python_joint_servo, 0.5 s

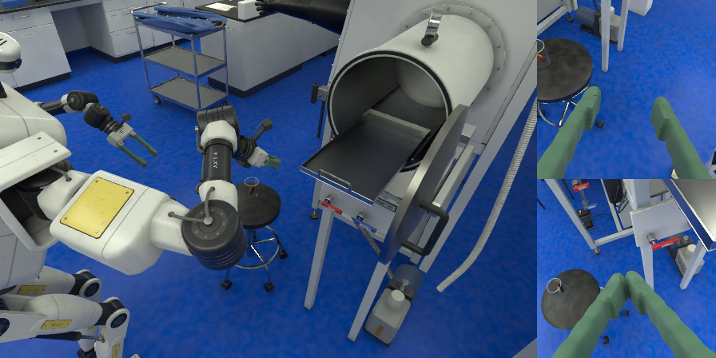R joints 120 76 -76 124 -74 -29 -37, 617 -478 1150, 74 -10 -66, -17 -98 -4, 0. L joints 63 43 -45 121 -57 -16 -115, 508 77 957, 27 -74 -61, -94 -34 0, 58. Torso joints 460. Camera -61 -966 1788, 61 46 -65, 62 -78 3
right.servo_j([2.099, 1.323, -1.329, 2.167, -1.293, -0.509, -0.650])
right.gripper.move(0.000)
left.servo_j([1.106, 0.757, -0.778, 2.114, -0.994, -0.282, -2.001])
left.gripper.move(0.058)
torso.move(0.460)

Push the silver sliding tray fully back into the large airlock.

right.servo_j([2.069, 1.541, -1.263, 2.122, -1.311, -0.504, -0.732])
left.servo_j([1.107, 0.756, -0.779, 2.113, -0.995, -0.283, -2.000])
left.gripper.move(0.059)
